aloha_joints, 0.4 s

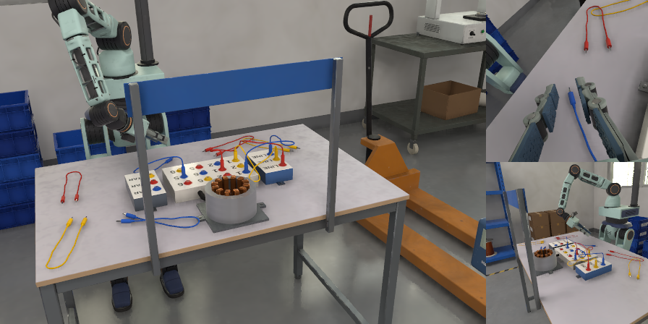R joints 30 60 21 103 16 64 28, 347 74 912, -50 64 -58, 79 62 0, 30. Torso joints 451. Base. Camera 1983 -203 1546, -86 31 -41, 35 94 -3
[0.523, 1.045, 0.364, 1.803, 0.275, 1.126, 0.481, 0.22, 0.451, 0.000, 0.000, 0.000]

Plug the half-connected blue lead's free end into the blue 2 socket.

[0.466, 1.182, 0.338, 1.701, 0.233, 1.106, 0.454, 0.22, 0.451, 0.000, 0.000, 0.000]
